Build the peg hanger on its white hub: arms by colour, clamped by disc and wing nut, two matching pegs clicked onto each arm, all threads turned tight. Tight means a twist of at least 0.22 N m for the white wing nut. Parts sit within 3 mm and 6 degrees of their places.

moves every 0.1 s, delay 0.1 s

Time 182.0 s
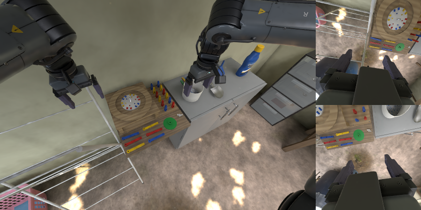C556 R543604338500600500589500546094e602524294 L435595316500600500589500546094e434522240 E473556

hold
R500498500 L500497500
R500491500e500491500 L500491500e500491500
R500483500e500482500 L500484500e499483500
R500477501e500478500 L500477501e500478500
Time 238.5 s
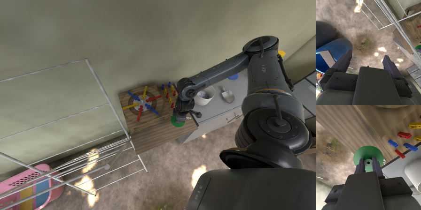C562 R531679318499600500515500599024e594577343 L433574203500600500558500582094e443508129 E445562

R447474522e454495514
R444483525e453495512
R444489527
R445494530
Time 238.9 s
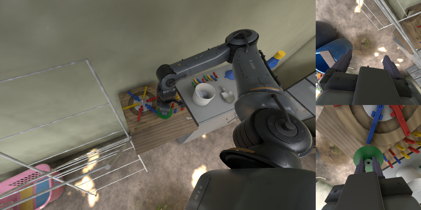C562 R508669328500600500515500599024e576575348 L433574203500600500558500582094e443508129 E445562

R446498531
R449501532
R454503531e459500497
R464505527e467499496
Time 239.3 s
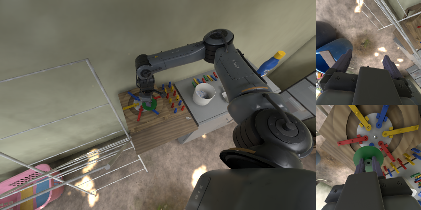C562 R485668342500600499515501599024e556575349 L433574203500600500558500582094e443508129 E445562

R474506523e475502496
R485507515e484502497
R493505508
R498503504
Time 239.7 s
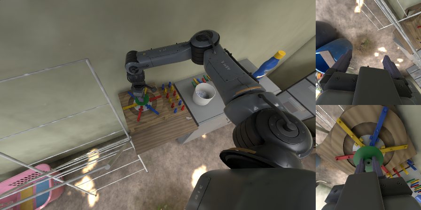C562 R475671350500600500515500599024e544575347 L433574203500600500558500582094e443508129 E445562

hold
hold
hold
R500502500
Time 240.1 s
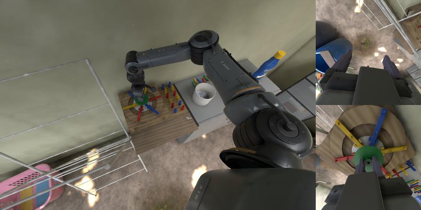C562 R475671351500600500515500599024e543576347 L433574203500600500558500582094e443508129 E445562

R500504500
R499505499
R499506499
R500507500
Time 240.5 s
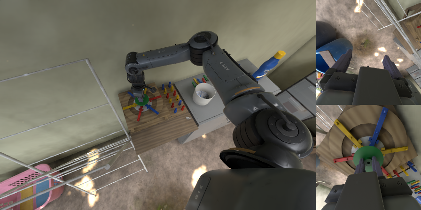C562 R475673351500600500515500599024e543576347 L433574203500600500558500582094e443508129 E445562

R500506500
R500504500
R500501500
hold
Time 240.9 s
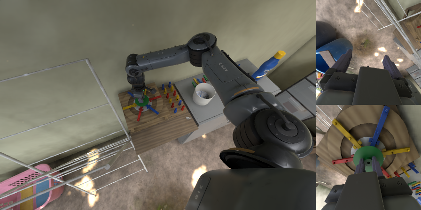C562 R475675351500600500515500599024e542578347 L433574203500600500558500582094e443508129 E445562

hold
R500507500
R500514500
R500514500
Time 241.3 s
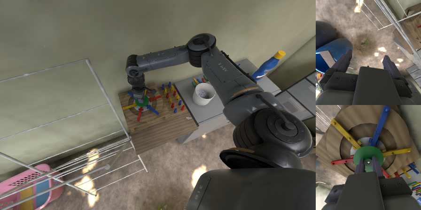C562 R475677351500600500515500599024e542578347 L433574203500600500558500582094e443508129 E445562

R500510500
R500506501
hold
hold
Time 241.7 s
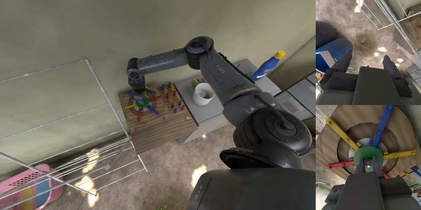C562 R475681351500600500515500599024e541580346 L433574203500600500558500582094e443508129 E445562

hold
R501501499500500500516
hold
hold
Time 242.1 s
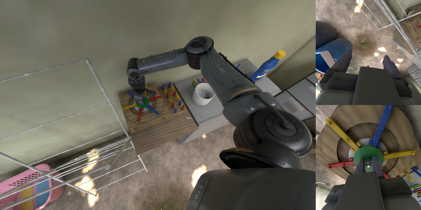C562 R475681351500600500515500599024e541580346 L433574203500600500558500582094e443508129 E445562

hold
hold
hold
R500494500500499500500
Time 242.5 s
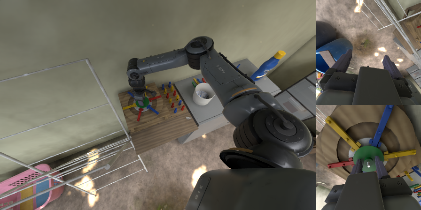C562 R475681351500600500515500599040e541581346 L433574203500600500558500582094e443508129 E445562

R501485500500497500500
R510478499500490500496
R524476495500479500500
R538482492500468500500
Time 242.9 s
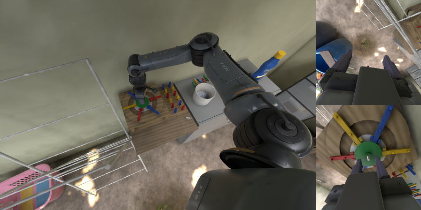C562 R478674350500600500504500600040e544578347 L433574203500600500558500582094e443508129 E445562

R545491490500460500500e542489505
R547498489500455500500e544492502
R546502489500453500500e541494500
R544505490500452499500
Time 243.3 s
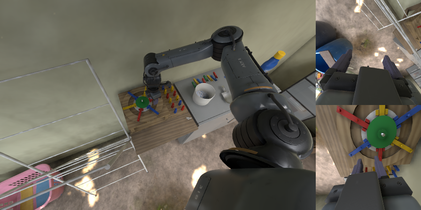C562 R498671346500600500445499583036e562573349 L433574203500600500558500582094e443508129 E445562

R542507490500451499500
R540508491500451500500
R540509491500451500500
R539510492500451500500
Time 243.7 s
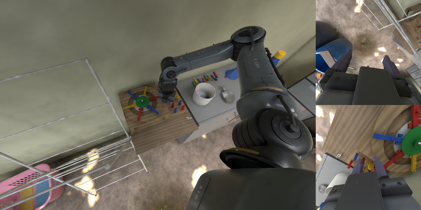C562 R516673341500600500403500524036e580572347 L433574203500600500558500582094e443508129 E445562

R539512492500450499500
R539513491500450499500
R539515491500451500500
R541518491500452500500
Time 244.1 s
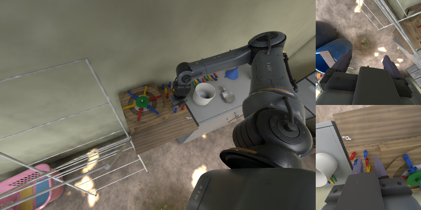C562 R533678338500600500412500452036e595573342 L433574203500600500558500582094e443508129 E445562

R542521491500452500500
R539526491500455500500
R536532492500459500500
R528534494500468500500
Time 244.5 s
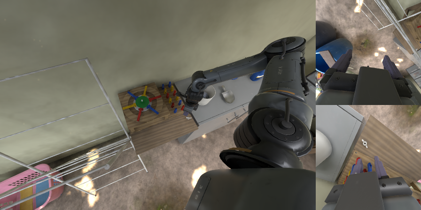C562 R551689334500600500464500407036e608573335 L433574203500600500558500582094e443508129 E445562

R517533497500479500500
R507527499500489500500
R502517500
R500508500
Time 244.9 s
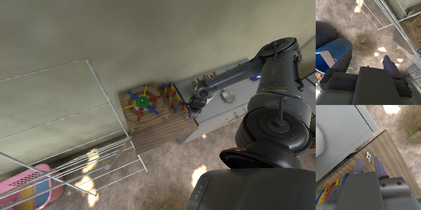C562 R558702332500600500490500400036e607575336 L433574203500600500558500582094e443508129 E445562

R500503500
R500501500500500500500
hold
hold
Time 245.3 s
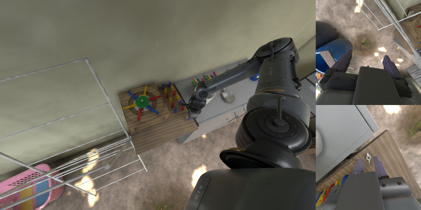C562 R557704332500600500490500400036e605576337 L433574203500600500558500582094e443508129 E445562

R500511500
R499520500500501500500
R498517499
R499509500500501500464
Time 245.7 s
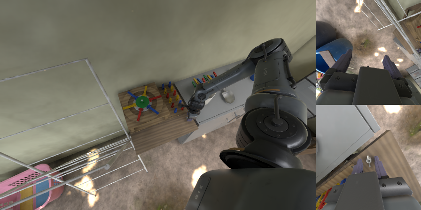C562 R557709332500600500490500401036e602578339 L433574203500600500558500582094e443508129 E445562

R501504501
hold
hold
hold
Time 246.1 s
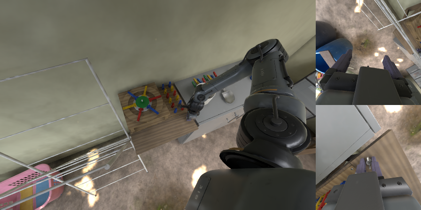C562 R557711333500600500489500401016e600579339 L433574203500600500558500582094e443508129 E445562

hold
R500498500
R500493500
R500486500500499500500
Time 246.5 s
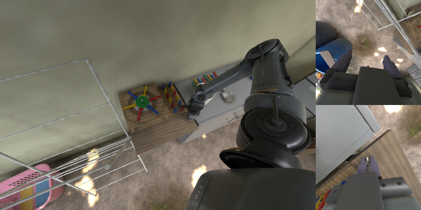C562 R557710332500600500489500401015e600579339 L433574203500600500558500582094e443508129 E445562

R499475500500497500500
R495465501500493500500
R483456504500485500500
R469452507500477500500
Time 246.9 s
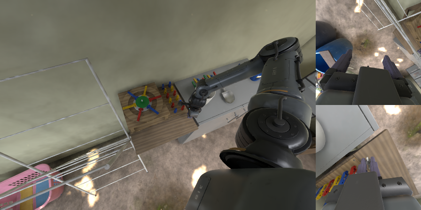C562 R556697333500600500497500400015e607575336 L433574203500600500558500582094e443508129 E445562

R456457510500471500500
R447466512500467499500
R442474513500465499500
R440480513500464500500
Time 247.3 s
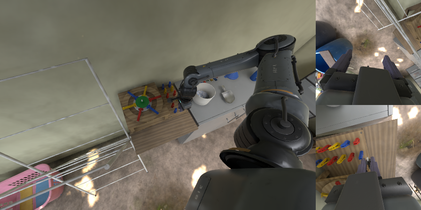C562 R536680337500600501542500409015e602574339 L433574203500600500558500582094e443508129 E445562

R440484513500463500500
R440486513500464500500
R438488514500465500500
R438490514500467500500
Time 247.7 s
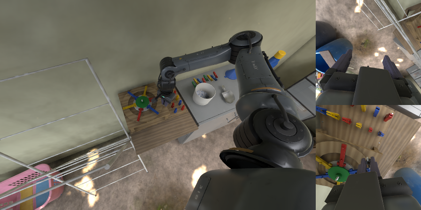C562 R509673343500600500583500444015e580576347 L433574203500600500558500582094e443508129 E445562

R439492513500471500500e439492504
R444495512500477500500e441488500
R453497511501484500500e452492496
R464501508500491501500e464494495
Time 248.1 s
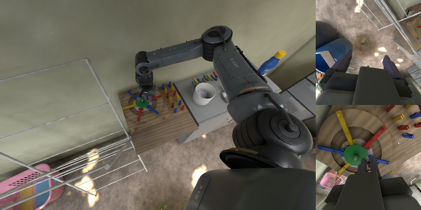C562 R484670349501600500598499482015e553573349 L433573203500600500558500582094e443508129 E445562

R478504505e475495497
R490505503e487496498
R497504501501500500500e494498499
Re498501500
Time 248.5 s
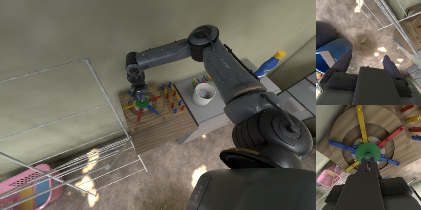C562 R475672351500600500599500487015e542571347 L433574203500600500558500582094e443508129 E445562

hold
hold
hold
hold
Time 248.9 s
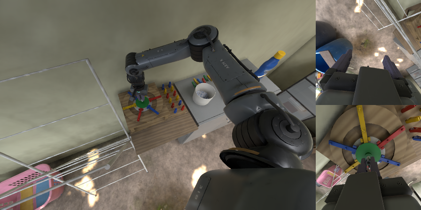C562 R475672351500600500599500487015e541572347 L433574203500600500558500582094e443508129 E445562

R500502500
R500504500
R500506500
R500507500
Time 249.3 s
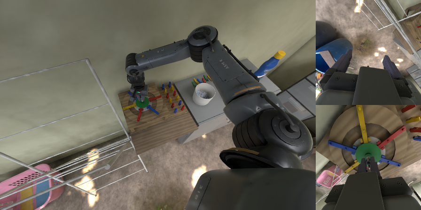C562 R475673351500600500599500487015e541572347 L433574203500600500558500582094e443508129 E445562

R501509500
R500509500
R500506500
hold
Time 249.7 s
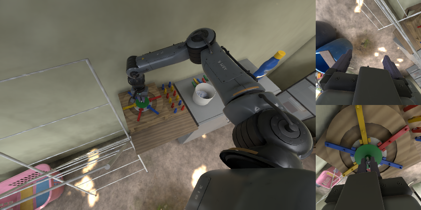C562 R475677351500600500599500487015e540574347 L433574203500600500558500582094e443508129 E445562

hold
R500502500500525500500
R500502500500549500500
R500502500500558500500
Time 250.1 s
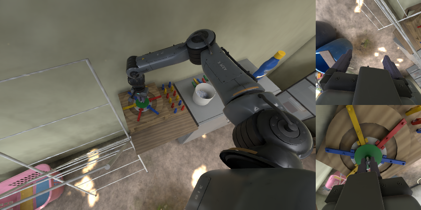C562 R475677351500600500593500462015e540575347 L433574203500600500558500582094e443508129 E445562

R500502500500559500500
R500502500500560500500
R500502500500560501500
R500502500500560500500
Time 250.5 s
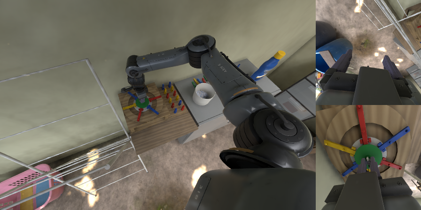C562 R475677351500600500530500405015e542579347 L433574203500600500558500582094e443508129 E445562

R500502500500560500500
R500502500500559500500e503507499
R500502500500559500500
R500502500500560500500e500500500
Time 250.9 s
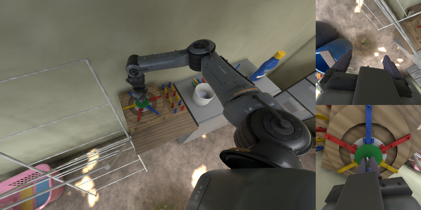C562 R475677351500600500445500417015e543583346 L433574203500600500558500582094e443508129 E445562

R500502500500560500500
R500502500500559500500e500502500
R500502500500559500500e501499500
R500502500500560500500
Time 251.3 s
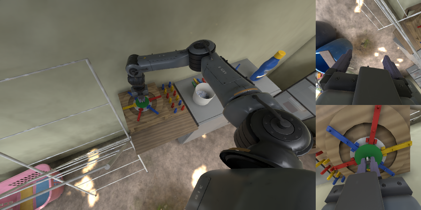C562 R475677351500600500400500491015e543583346 L433574203500600500558500582094e443508129 E445562

R500502500500560500500e499499500
R500502500500559500500
R500502500500560500500e500501500
R500502500500560500500e500499500
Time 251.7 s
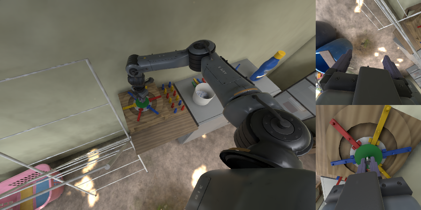C562 R475677351500600500430500572015e543584346 L433574203500600500558500582094e443508129 E445562

R500502500500559500500
R500502500500559500500e500500500
R500501500500560500500
R500501500500560500500e500500500
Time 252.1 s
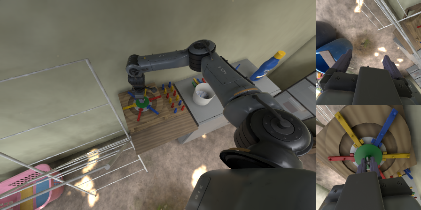C562 R475677351500600500512500599015e543583346 L433574203500600500558500582094e443508129 E445562

R500500500500559500500e500498500
R500500500500559500500
R500500500500555500500
R500500500500534500500
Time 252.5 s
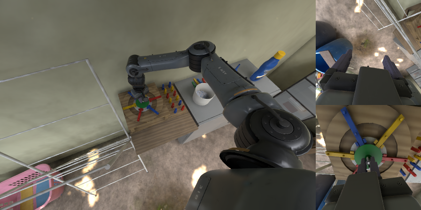C562 R475677351500600500585500553015e543584346 L433574203500600500558500582094e443508129 E445562

R500500500500512500500
hold
hold
R500500500500499500531
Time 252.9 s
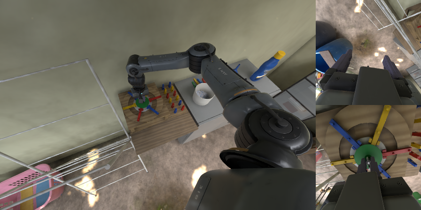C562 R475677351500600500594500535015e544586346 L433574203500600500558500582094e443508129 E445562

R500500500500497500500
R500500500500490500500
R500500500500481500500e499494501
R500500500500466500500
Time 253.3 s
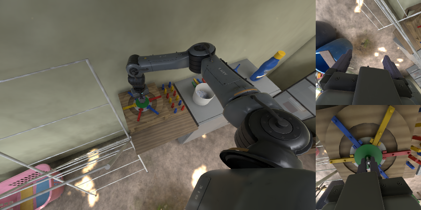C562 R475677351500600500589500545016e544586346 L433574203500600500558500582094e443508129 E445562

R500500500500451500500
R500500500500445500500
R500500500500444500500e497490501
R500500500500444500500
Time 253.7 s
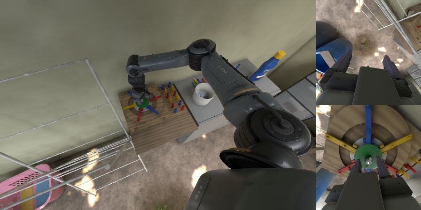C562 R475677351500600500537500593046e543583347 L433574203500600500558500582094e443508129 E445562

R500500500500444500500
R500500499500444500500
R500500500500444500500e498490500
R500500501500444500500
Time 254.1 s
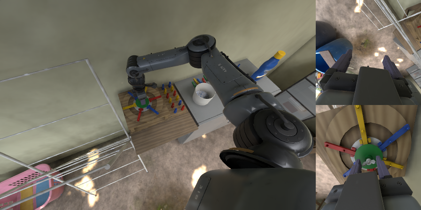C562 R475677351500600500454500589046e542579347 L433574203500600500558500582094e443508129 E445562

R499500500500444500500
R500500500500444500500
R500500500500444500500e495489500
R500500500500444500500
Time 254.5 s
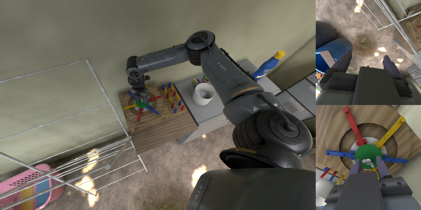C562 R475677351500600500403500524046e540576347 L433574203500600500558500582094e443508129 E445562

R500499500500444500500
R500499500500444501500e497488500
R500500500500444501500
R500500500500444500500
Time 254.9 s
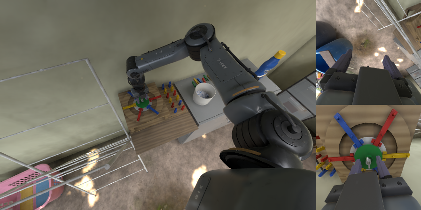C562 R475677351500600500418500443046e539570347 L433574203500600500558500582094e443508129 E445562

R500501500500444500500
R500500500500444500500e498496500
R500500500500444500500
R500500500500444500500e499498500
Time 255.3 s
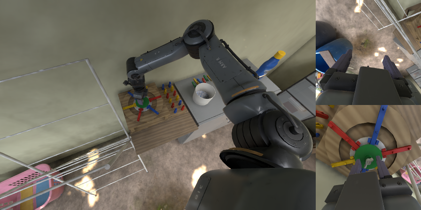C562 R475677351500600500489500401046e537567346 L433574203500600500558500582094e443508129 E445562

R500500500500444500500e502501502
R501500500500444500500
R500500500500444500500e502502502
R499500500500444500500
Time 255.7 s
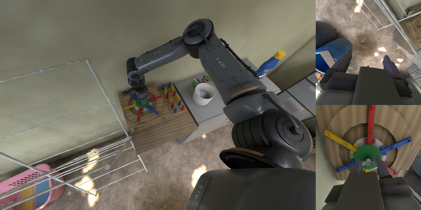C562 R475677351500600500568500426046e536566346 L433574203500600500558500582094e443508129 E445562

R501500500500448500467
R500499500500468500500
R500500500500489500500
hold
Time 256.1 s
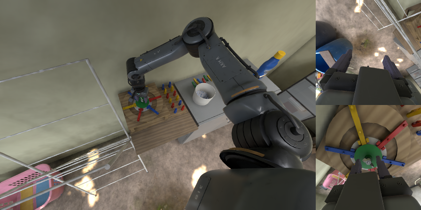C562 R475677351500600500597500477046e536565346 L433574203500600500558500582094e443508129 E445562

hold
hold
hold
hold
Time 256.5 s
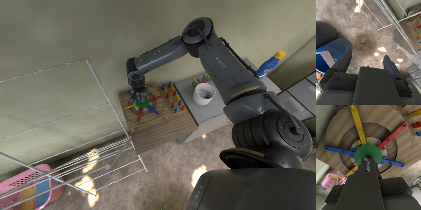C562 R475677351500600500598500478015e536565346 L433574203500600500558500582094e443508129 E445562

R500500500500504500500
R500500500500525500500
R500500500500547500500
R500500500500557500500
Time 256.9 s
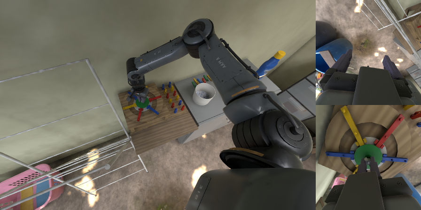C562 R475677351500600500589500454015e536566346 L433574203500600500558500582094e443508129 E445562

R500500500500558500500
R500500500500559500500
R500500500500559500500
R500500500500559500500e505507500
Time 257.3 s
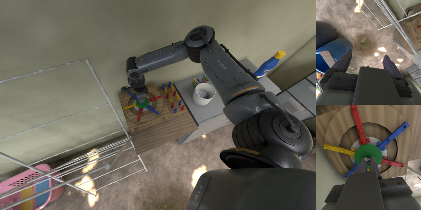C562 R475677351500600500520500402015e539572347 L433574203500600500558500582094e443508129 E445562

R501500500500559500500
R501500500500559500500
R500500500500558500500
R500500500500558500500
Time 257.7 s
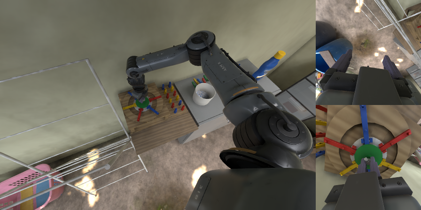C562 R475677351500600500436500423015e541576347 L433574203500600500558500582094e443508129 E445562

R500500500500559500500
R500500499500559500500e502507500
R500500499500559500500
R500500499500559501500
